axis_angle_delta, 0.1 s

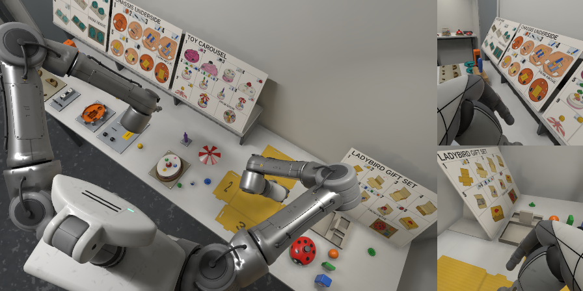R 528 -384 926, 52 -9 -85, -24 -97 -4, 15, tips 15 29 134, 16 73 136, 7 47 80, -11 43 71. L 603 199 1142, 55 -26 -79, -43 -90 0, 16, tips 15 -28 134, 16 -73 136, 7 -47 80, -11 -44 71. Base. Camera 54 -218 2015, 46 12 -88, 33 -94 4

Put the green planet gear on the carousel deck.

right position: -1.4 -5.3 0.0; rotation: 0.01 0.12 -0.99 5.5; gripper: 1.5; thumb: 0.0 0.0 0.0; index: 0.0 0.0 0.0; middle: 0.0 0.0 0.0; ring: 0.0 0.0 0.0
left position: 0.0 0.0 0.0; rotation: -0.85 0.07 0.52 0.1; gripper: 1.6; thumb: 0.0 0.0 0.0; index: 0.0 0.0 0.0; middle: 0.0 0.1 0.0; ring: 0.0 0.0 0.0
